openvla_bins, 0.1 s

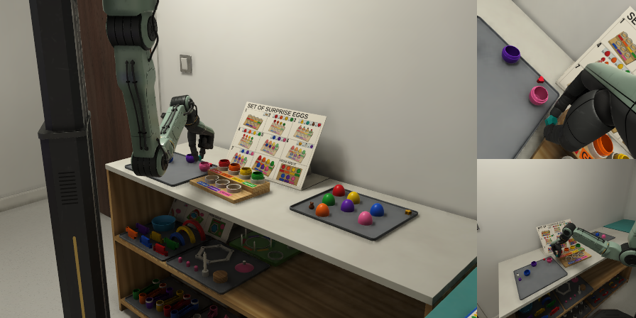R -156 -13 2014, 0 95 31, 54 -26 80, 6, tips 20 38 148, 22 71 150, 8 54 76, -13 51 68. Camera 1468, -1 -95 -31

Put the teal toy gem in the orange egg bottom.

149 127 121 128 128 128 0 128 128 128 128 128 128 128 128 128 128 128 128
